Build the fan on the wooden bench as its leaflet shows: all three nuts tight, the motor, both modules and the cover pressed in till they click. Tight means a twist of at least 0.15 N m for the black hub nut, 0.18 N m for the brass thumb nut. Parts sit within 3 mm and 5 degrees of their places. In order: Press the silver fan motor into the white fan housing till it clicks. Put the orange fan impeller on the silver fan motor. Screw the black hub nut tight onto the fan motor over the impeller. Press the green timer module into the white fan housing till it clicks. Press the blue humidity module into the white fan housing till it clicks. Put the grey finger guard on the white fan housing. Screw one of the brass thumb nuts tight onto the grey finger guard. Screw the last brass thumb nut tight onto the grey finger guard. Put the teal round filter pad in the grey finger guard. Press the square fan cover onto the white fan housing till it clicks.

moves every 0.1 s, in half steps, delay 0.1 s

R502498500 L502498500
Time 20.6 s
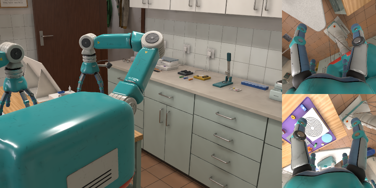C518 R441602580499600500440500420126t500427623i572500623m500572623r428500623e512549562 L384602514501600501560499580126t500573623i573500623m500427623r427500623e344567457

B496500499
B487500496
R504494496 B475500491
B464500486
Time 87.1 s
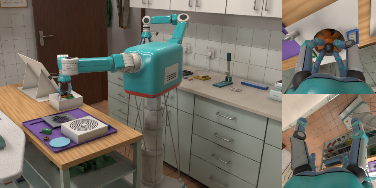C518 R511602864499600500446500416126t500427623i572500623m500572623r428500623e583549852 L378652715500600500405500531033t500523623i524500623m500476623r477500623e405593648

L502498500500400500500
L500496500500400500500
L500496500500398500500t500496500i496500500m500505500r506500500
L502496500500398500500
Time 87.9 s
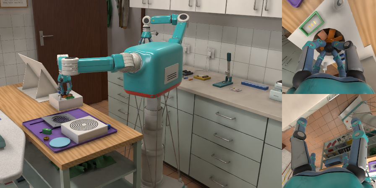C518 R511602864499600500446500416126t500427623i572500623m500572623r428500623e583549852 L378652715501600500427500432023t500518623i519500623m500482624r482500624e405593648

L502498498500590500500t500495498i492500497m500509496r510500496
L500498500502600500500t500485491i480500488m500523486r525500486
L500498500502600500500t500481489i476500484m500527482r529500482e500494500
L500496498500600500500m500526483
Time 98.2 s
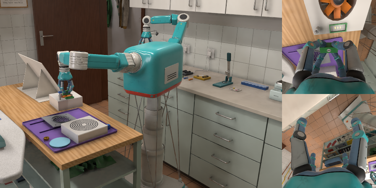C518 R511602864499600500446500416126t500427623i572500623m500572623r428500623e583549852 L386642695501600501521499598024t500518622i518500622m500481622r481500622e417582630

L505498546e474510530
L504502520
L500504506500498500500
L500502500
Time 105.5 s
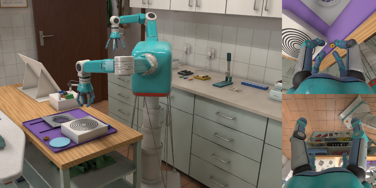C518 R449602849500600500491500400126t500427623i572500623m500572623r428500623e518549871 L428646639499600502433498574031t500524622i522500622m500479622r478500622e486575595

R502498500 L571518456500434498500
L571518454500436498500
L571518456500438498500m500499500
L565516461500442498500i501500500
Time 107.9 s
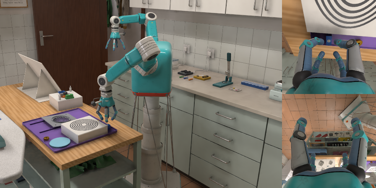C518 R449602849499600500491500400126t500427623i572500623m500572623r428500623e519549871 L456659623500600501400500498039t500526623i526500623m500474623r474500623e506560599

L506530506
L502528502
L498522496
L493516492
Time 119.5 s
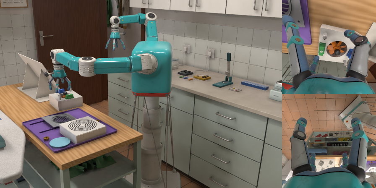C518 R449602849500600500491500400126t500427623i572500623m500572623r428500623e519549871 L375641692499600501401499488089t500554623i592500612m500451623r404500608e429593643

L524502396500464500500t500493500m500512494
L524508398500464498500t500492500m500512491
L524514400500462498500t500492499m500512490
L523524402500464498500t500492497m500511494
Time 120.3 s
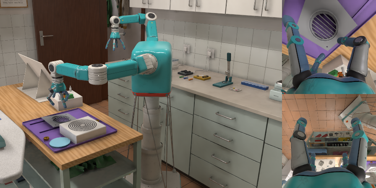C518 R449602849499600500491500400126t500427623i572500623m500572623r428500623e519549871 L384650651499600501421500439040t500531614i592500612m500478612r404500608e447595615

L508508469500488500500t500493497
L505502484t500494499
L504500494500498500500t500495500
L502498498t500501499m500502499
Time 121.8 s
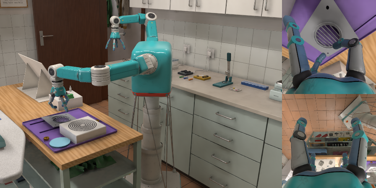C518 R449602849499600500491500400126t500427623i572500623m500572623r428500623e519549871 L385653646499600501424499435028t500521611i592500612m500479611r404500608e450596612

L508556499491502511500
L504566500493500509500
L502562500
L500548500
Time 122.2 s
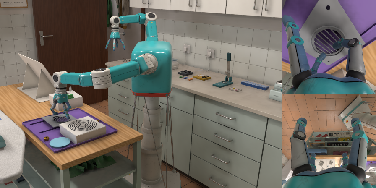C518 R449602849499600500491500400126t500427623i572500623m500572623r428500623e519549871 L387667646493600494424491436028t500521611i592500612m500479611r404500608e451602612

L502528500
L502510502
Lm500500501
hold
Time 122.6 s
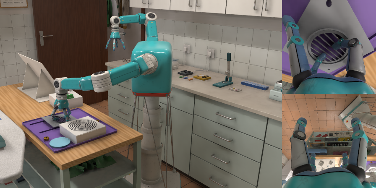C518 R449602849499600500491500400126t500427623i572500623m500572623r428500623e519549871 L386671646492599494424490435026t500520610i592500612m500480610r404500608e450604612

Lt500497502m500502502
Lt500496501m500503501
L502504498m500503501
Lt500501500m500499501
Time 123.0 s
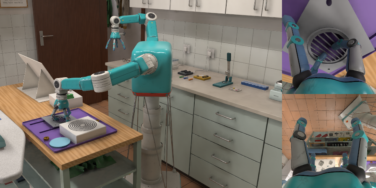C518 R449602849499600500491500400126t500427623i572500623m500572623r428500623e519549871 L386671646492599494424490435022t500517611i592500612m500482610r404500608e450604612

Lt500497498i503500498m500506497r501500501
Lt500492495i501500500m500513492r502500502
Lt500489492i497500502m500517488r504500504
L502502498i494500505r505500504
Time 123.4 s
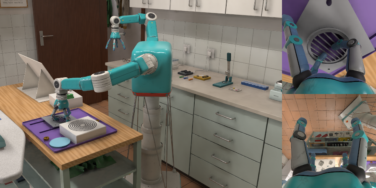C518 R449602849499600500491500400126t500427623i572500623m500572623r428500623e519549871 L386672646492600494424490435022t500517610i593500611m500483610r405500609e450604612

L502492498t500488492i494500504r505500504
L502480498i496500503r505500504
L500464502i496500503m500518488r505500504
L501452508i495500504r506500504
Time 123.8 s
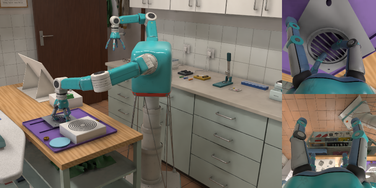C518 R449602849500600500491500400126t500427623i572500623m500572623r428500623e519549871 L386669646492600494424490435021t500517611i589500615m500482610r411500614e451602612

L499444516i496500503r506500504
L496436524500502500500
L495428535502502498500
L495422544502502496500
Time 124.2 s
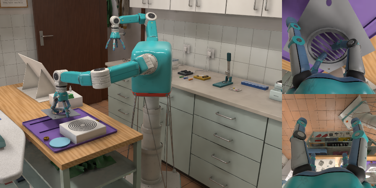C518 R449602849499600500491500400126t500427623i572500623m500572623r428500623e519549871 L386657650492600494424491436021t500517611i589500615m500483611r412500615e448597613

L494424553502502498500
L493434561502502498500
L491456571502502498500
L490478583502504498500
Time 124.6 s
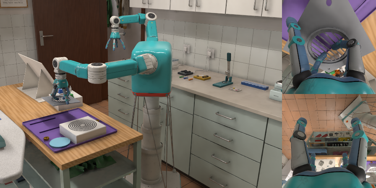C518 R449602849499600500491500400126t500427623i572500623m500572623r428500623e519549871 L384644661494600496423493437021t500517611i589500615m500483611r412500615e444594618

L489490587502504498500
L489494587502502498500
L491496589504502498500
L491496589504502498500
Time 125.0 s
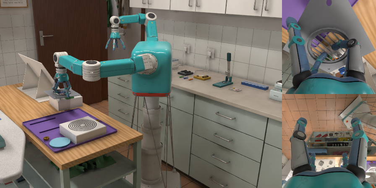C518 R449602849499600500491500400126t500427623i572500623m500572623r428500623e519549871 L381642682496600498421496439021t500517611i589500615m500483611r412500615e433595634

L489496589502502498500
L489496587502504498500
L491496587
L490496583502502500500
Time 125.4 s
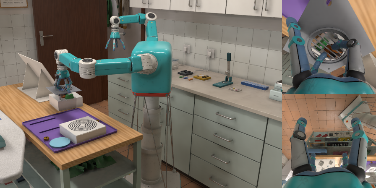C518 R449602849499600500491500400126t500427623i572500623m500572623r428500623e519549871 L379642702499600500420499441021t500517611i589500615m500483611r412500615e427595651

L493498565502502500500
L497500542
L500504520
L500504506
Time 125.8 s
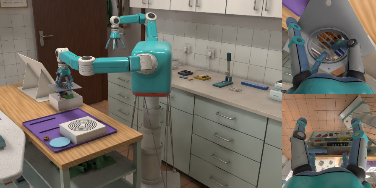C518 R449602849499600500491500400126t500427623i572500623m500572623r428500623e519549871 L377642715499600501419500441021t500517611i589500615m500483611r412500615e425595661

Lt500489492m500518486r506500504
hold
hold
hold
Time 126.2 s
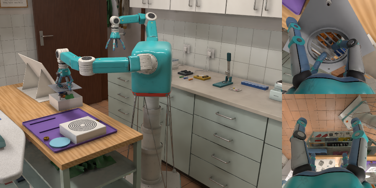C518 R449602849499600500491500400126t500427623i572500623m500572623r428500623e519549871 L377643715499600501419500441021t500517611i589500615m500483611r412500615e425595661

hold
hold
hold
hold
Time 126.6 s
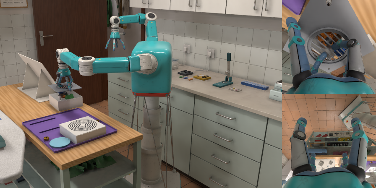C518 R449602849499600500491500400126t500427623i572500623m500572623r428500623e519549871 L377643715499600501419500441021t500517611i589500615m500483611r412500615e425595661

L502512498500500498500
L504524498
L502522500500500498500t500490493m500517487
L502510502
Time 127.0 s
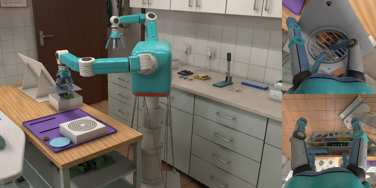C518 R449602849499600500491500400126t500427623i572500623m500572623r428500623e519549871 L377647715500600501419501441021t500517611i589500615m500483611r412500615e425598661

L502508502m500516488
L502510500
L502508498
L502504500
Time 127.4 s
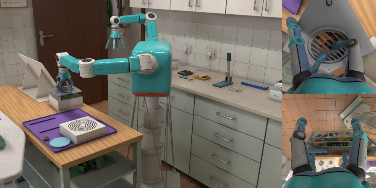C518 R449602849499600500491500400126t500427623i572500623m500572623r428500623e519549871 L377650715501600501419501441021t500517611i589500615m500483611r412500615e425599661

hold
hold
hold
Lt500495497i499500501m500509494r503500502
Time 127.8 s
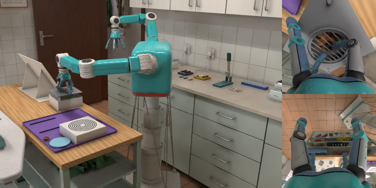C518 R449602849499600500491500400126t500427623i572500623m500572623r428500623e519549871 L377651715501600500419501441021t500517611i589500615m500483611r412500615e425599661

Lt500500501i501500500m500501500r501500500
Lt500502500m500499500r501500500
Lt500503500i499500500m500497500r500500501
Lt500503500i501500499r499500500
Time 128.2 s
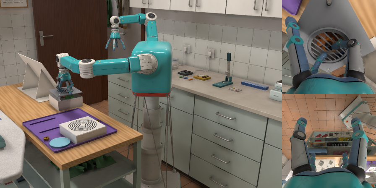C518 R449602849499600500491500400126t500427623i572500623m500572623r428500623e519549871 L377651715501600500419501441022t500518611i589500614m500483611r412500615e425599661

Li503500498m500497500
Lt500502501i499500501m500497501r501500501
Lt500502501
Lt500503501
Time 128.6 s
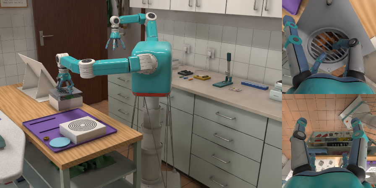C518 R449602849499600500491500400126t500427623i572500623m500572623r428500623e519549871 L377651715501600501419501441025t500520610i591500613m500481610r411500615e425599661

Lm500497501
Lr502500501
Li499500501
hold
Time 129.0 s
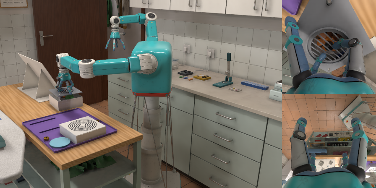C518 R449602849499600500491500400126t500427623i572500623m500572623r428500623e519549871 L377651715501600501419501441027t500521610i590500614m500480610r412500615e425599661

L500492498i501500500m500497502
L500480498t500503502i499500501
L502466500t500501501m500499501
L502456502t500499500i502500498m500501500r497500498
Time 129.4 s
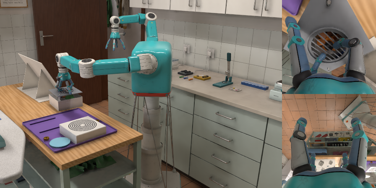C518 R449602849499600500491500400126t500427623i572500623m500572623r428500623e519549871 L377648715501600501419501441031t500523612i589500615m500478612r413500615e425598661

L502456500i505500496m500501499r494500496
L502466500i506500495r493500495
L502478500t500499500i506500495r495500496
Li503500497r497500497
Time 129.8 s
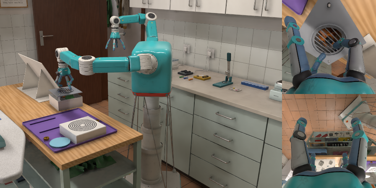C518 R449602849499600500491500400126t500427623i572500623m500572623r428500623e519549871 L377641715501600501419501441029t500521611i592500612m500479611r407500611e425594661

Li503500497r498500498
Li503500497r498500498
Li503500497r497500497
Lt500502501i502500498m500498502r498500498
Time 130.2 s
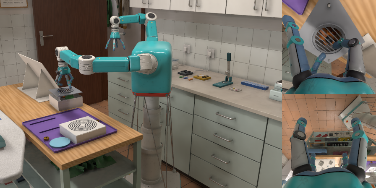C518 R449602849499600500491500400126t500427623i572500623m500572623r428500623e519549871 L377640715501600501419501441028t500521612i592500612m500479611r406500611e425594661

Lt500513509i497500502m500487510r503500503
Lt500531514i489500507m500468514r512500508
Lt500542510i484500509m500458510r518500511
Lt500537502i487500506m500462502r517500509
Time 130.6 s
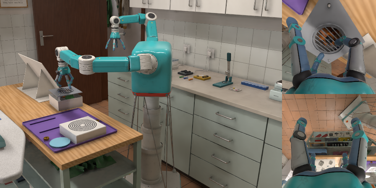C518 R449602849499600500491500400126t500427623i572500623m500572623r428500623e519549871 L377640715501600501419501441070t500542624i583500619m500458624r414500616e425594661

Lt500523498i493500502m500476498
Lt500510498i499500499r505500502
Li502500498
Li503500497
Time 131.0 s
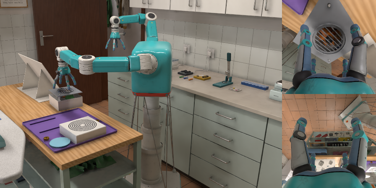C518 R449602849499600500491500400126t500427623i572500623m500572623r428500623e519549871 L377640715501600501419501441126t500573624i569500626m500427623r427500623e425594661

L501496490500498500500t500492500i495500497m500509500r509500500
L502496474500494500500t500488500i491500497m500512500r512500500
L503496456500492500500t500489500m500510500r511500500
L506494443500490500500t500492499i492500498m500509499r511500499
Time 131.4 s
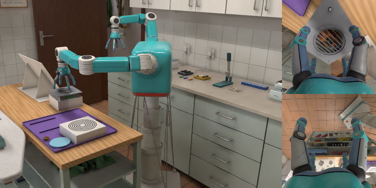C518 R449602849499600500491500400126t500427623i572500623m500572623r428500623e519549871 L377640711501600500421501439113t500563624i562500624m500437624r437500624e426594657

L507496429500486500500t500494500i489500500m500510500r511500500
L505496411500482500500t500495499i488500500m500510499r511500500
L506496399500480500500t500494500i487500500m500511500r512500500
L506496395500480500500t500493500i488500500m500511500r512500500
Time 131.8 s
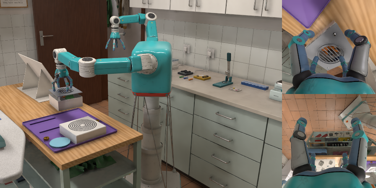C518 R449602849499600500491500400126t500427623i572500623m500572623r428500623e519549871 L378640694500600501428501430093t500555623i550500623m500448623r450500623e430594641

L506498393500480500500t500492500i488500500m500512500r512500500
L506498395500480500500t500492500i488500500m500512500r512500500
L508502395500478500500t500492500i488500500m500512500r512500500
L508508395500478500500t500491500i488500500m500512500r512500500
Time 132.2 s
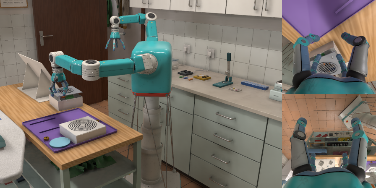C518 R449602849499600500491500400126t500427623i572500623m500572623r428500623e519549871 L379641670500600501440501420070t500545623i536500623m500462623r464500623e438594626

L506512395500480500500t500488500i490500500m500513500r511500500
L506514395500480500500t500488500i495500500m500506500r506500500
L506514395500480500500t500488500i496500500m500506500r504500500
L506514395500480500500t500498500i495500499m500505499r505500499
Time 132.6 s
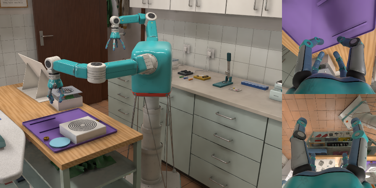C518 R449602849499600500491500400126t500427623i572500623m500572623r428500623e519549871 L381644647500600501454501411045t500532623i526500623m500473624r475500623e447594615

L508516397498478500500t500494497i487500495m500514495r513500495
L508516397498478500500t500498499i498500499m500502499r502500499
L506516397500480500500t500492498i493500497m500508497r507500497
L506516397500480500500t500500501i506500502m500494502r494500502
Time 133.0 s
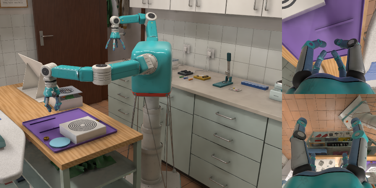C518 R449602849499600500491500400126t500427623i572500623m500572623r428500623e519549871 L382648626500600500467500405031t500526622i518500621m500482621r483500621e452594610

L506514395500478500500i502500501m500498501r498500501
L508514395500478500500t500500501i506500502m500494502r494500502
L507516403500480500500t500499501i504500502
L506516415498484500500r497500501
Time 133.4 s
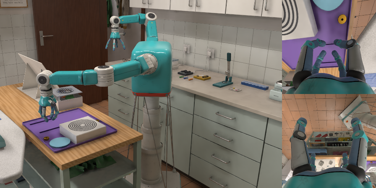C518 R449602849499600500491500400126t500427623i572500623m500572623r428500623e519549871 L383652600500600501485501401033t500525623i522500622m500478622r479500622e454596608

L505516437498488500500
L503518466498490502500
L501514486
L502508496500498500500
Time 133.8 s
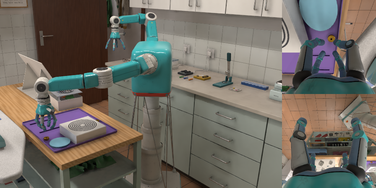C518 R449602849499600500491500400126t500427623i572500623m500572623r428500623e519549871 L384657589499600501494500400034t500524623i524500623m500477623r477500623e453598609

hold
L500498502
hold
hold
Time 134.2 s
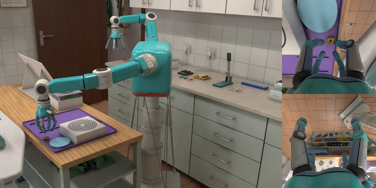C518 R449602849499600500491500400126t500427623i572500623m500572623r428500623e519549871 L383658589499600501494501400034t500524623i524500623m500477623r477500623e453599610

hold
L498518498
L494538494
L496542494
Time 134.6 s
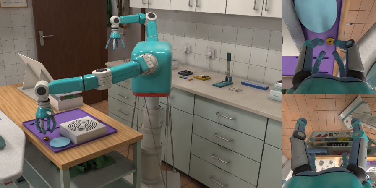C518 R449602849499600500491500400126t500427623i572500623m500572623r428500623e519549871 L383662588499600501494501400034t500524623i524500623m500477623r477500623e451601612

L498532498
L500518500
L502506500t500499500i498500499r501500500
L502502504t500495498i493500497m500506498r506500498
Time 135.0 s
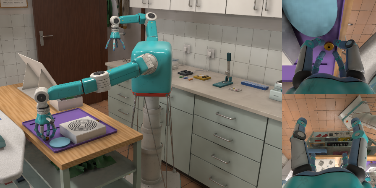C518 R449602849499600500491500400126t500427623i572500623m500572623r428500623e519549871 L382668588499600501494501400034t500524623i524500623m500477623r477500623e449604613

L504498506t500499500i499500500m500499500r500500501
L505496508t500497499i495500499m500504499r504500499
L507496508t500501501i502500501m500499501r498500501
L507496510m500499501
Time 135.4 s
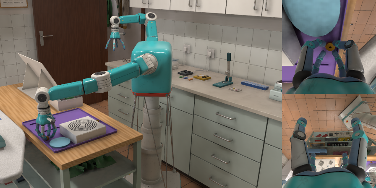C518 R449602849499600500491500400126t500427623i572500623m500572623r428500623e519549871 L383668589499600500494500400028t500521623i519500622m500480622r480500623e451604611

L505496510
L502502504
L502508500
hold
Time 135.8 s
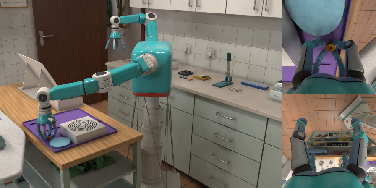C518 R449602849499600500491500400126t500427623i572500623m500572623r428500623e519549871 L384669591499600501495501400031t500522623i522500623m500478623r478500623e452604611

hold
Lt500495500i497500500m500504500r504500500
L500496498i496500500m500505500r505500500
Lt500499500i496500500m500505500r506500500
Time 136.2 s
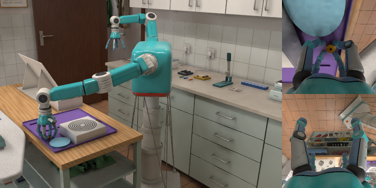C518 R449602849499600500491500400126t500427623i572500623m500572623r428500623e519549871 L383669590499600501494501400026t500520624i520500623m500480623r479500624e452604611

Li496500500m500505500r500500499
Li496500500m500505500r499500499
Li495500500m500501500
Lt500494498i495500498m500506497r509500498
L502496500t500490496i492500495m500510494r514500495
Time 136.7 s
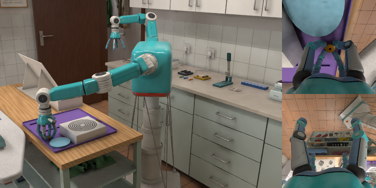C518 R449602849499600500491500400126t500427623i572500623m500572623r428500623e519549871 L383669590499600501494501400024t500521624i516500623m500484624r479500623e452604611

L502488500t500490495i491500494m500511494r515500494
L502478500t500490495i490500494m500511494
L500470502r515500494
L500466506i491500496r515500493
